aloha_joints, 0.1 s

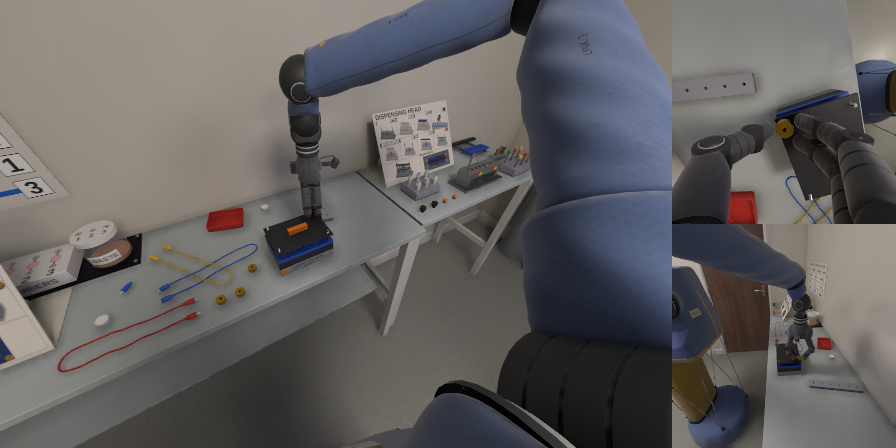R joints 124 36 -124 111 -68 20 -3, 723 -209 124, 0 0 -100, -96 27 0, 25, tips 0 -24 177, 15 23 178, -15 23 179. Torso joints 618. Base. Camera 134 -38 591, 69 -29 -66, -39 -92 0
[2.158, 0.627, -2.172, 1.944, -1.187, 0.346, -0.054, 0.16, 0.000, -0.024, 0.177, 0.015, 0.023, 0.178, -0.015, 0.023, 0.179, 0.618, 0.000, 0.000, 0.000]

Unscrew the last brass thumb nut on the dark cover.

[2.136, 0.637, -2.138, 1.943, -1.221, 0.334, 0.345, 0.16, 0.000, -0.024, 0.177, 0.015, 0.022, 0.178, -0.015, 0.024, 0.179, 0.618, 0.000, 0.000, 0.000]
